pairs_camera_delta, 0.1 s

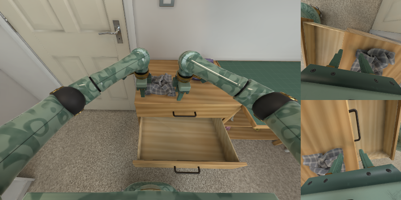R 150 -31 604, 0 56 83, 1 83 -56, 50. L -40 -50 616, 0 55 83, 0 -83 55, 49. Base. Head 0 52. Camera 1326, 0 -62 -78

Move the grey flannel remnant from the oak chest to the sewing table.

R: position x=-5 y=-6 z=+4 rotation rx=+0.3 ry=-0.1 rz=+0.2 | L: position x=+2 y=+0 z=+0 rotation rx=+0.4 ry=+0.5 rz=+0.7 | base forward=+0 left=+0 turn_left=+0.0 | head pan=+0.0 tilt=+0.1
